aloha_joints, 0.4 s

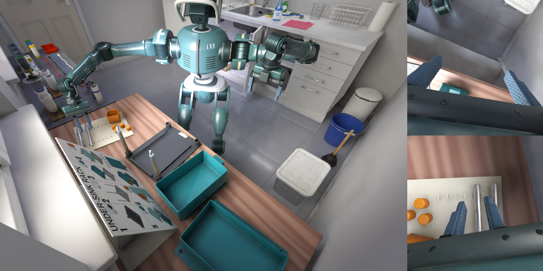R joints 89 74 -97 72 -69 61 -61, 528 -495 98, 37 27 -89, 78 -61 14, 32. L joints 120 72 -93 114 110 -110 20, 359 330 283, -1 0 -100, 43 90 0, 110. Torso joints 313. Base. Camera 1102 201 742, -69 -12 -71, -18 98 0
[2.096, 1.255, -1.619, 1.993, 1.923, -1.912, 0.353, 1.00, 1.545, 1.292, -1.687, 1.262, -1.211, 1.072, -1.072, 0.29, 0.313, 0.000, 0.000, 0.000]

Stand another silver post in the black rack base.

[2.096, 1.255, -1.620, 1.993, 1.923, -1.912, 0.354, 1.00, 1.364, 1.224, -1.587, 0.888, -0.796, 1.095, -1.392, 0.29, 0.313, 0.000, 0.000, 0.000]
